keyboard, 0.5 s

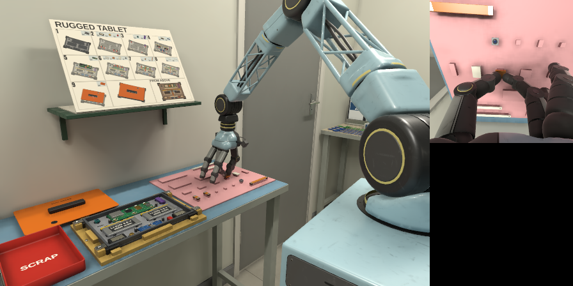R 46 417 1136, -2 100 3, -74 0 -67, 1, tips 0 -12 175, 30 102 173, 0 12 178, -30 102 173. Base. Camera 461, 0 25 97, 100 0 0

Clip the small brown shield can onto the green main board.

> a51 r36 s48 x1 index 0 -4 2 ring 0 -4 3
